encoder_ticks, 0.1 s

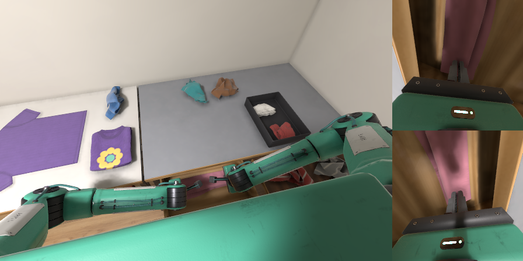R joints 55 47 -119 116 11 -63 13, 381 -219 717, 38 0 -93, 93 2 38, 4. L joints 40 21 -102 106 14 -82 11, 372 19 713, 38 1 -93, -93 -3 -38, 4. Torso joints 727. Base. Head -12 54. Camera 126 -17 1508, 57 -12 -81, -21 -98 0
2670,2579,697,3370,2177,1333,2200,4,2505,2290,892,3251,2202,1112,2169,4,727,0,0,2048,1910,2662

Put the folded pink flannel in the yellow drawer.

2634,2578,703,3356,2080,1324,2241,7,2495,2287,874,3244,2130,1107,2195,7,727,0,0,2048,1910,2662
